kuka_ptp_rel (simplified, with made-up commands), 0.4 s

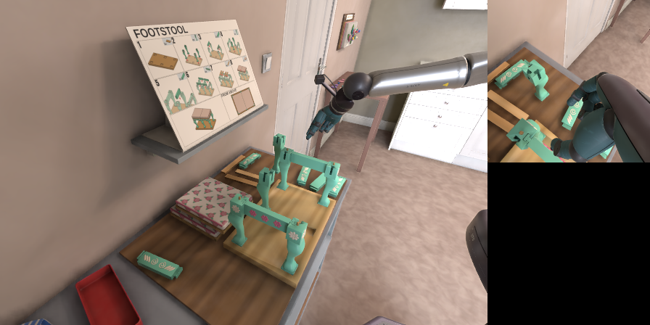R joints 80 60 74 91 92 -54 -69, 566 -340 264, 43 26 -87, 10 -96 -24, 35, tips 15 13 124, 15 81 126, 6 44 74, -10 40 66, -21 39 60. Torso joints 742. Base. Camera 506 487 659, 30 -78 -55, -93 -36 1

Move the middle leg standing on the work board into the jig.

PTP_REL {A1 1.93, A2 1.73, A3 -4.46, A4 5.03, A5 -24.42, A6 11.83, A7 12.05}
GRIP(34.7)
